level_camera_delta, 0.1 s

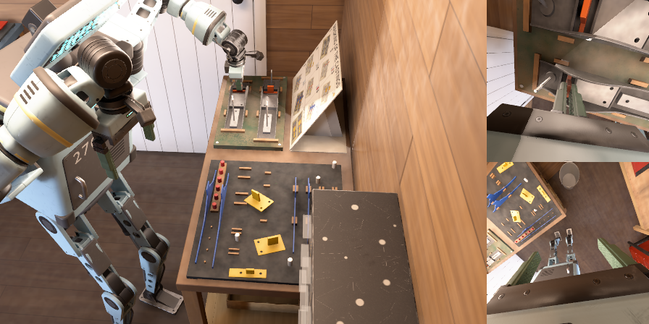R -249 634 677, 0 100 0, -47 0 -88, 110. L -64 1063 1490, 3 98 17, -10 17 -98, 7. Base. Camera 1124, -3 70 71, 100 5 0

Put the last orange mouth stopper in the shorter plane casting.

R500500500 L500502499498500500493 B500500500
